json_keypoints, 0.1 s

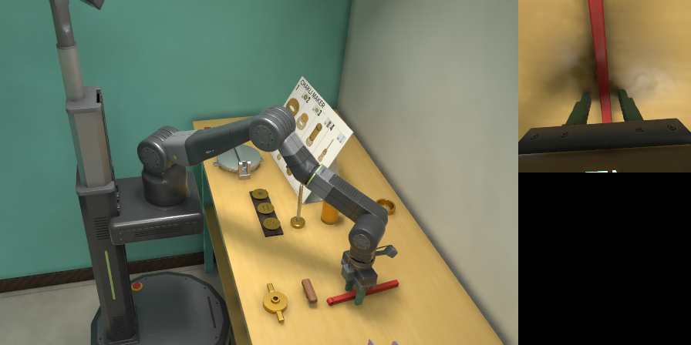R 525 -530 15, 0 0 -100, 12 -99 0, 44. Base. Camera -15 -1441 1153, 21 78 -58, 97 -24 4
{"arm": {"points": [525.7, -529.9, 134.9, 521.5, -498.1, 14.8, 529.2, -562.1, 14.9]}, "base": [0.0, 0.0, 0.000]}

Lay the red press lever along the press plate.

{"arm": {"points": [526.1, -530.0, 134.7, 524.1, -517.9, 14.7, 527.1, -542.2, 14.7]}, "base": [0.0, 0.1, 0.000]}
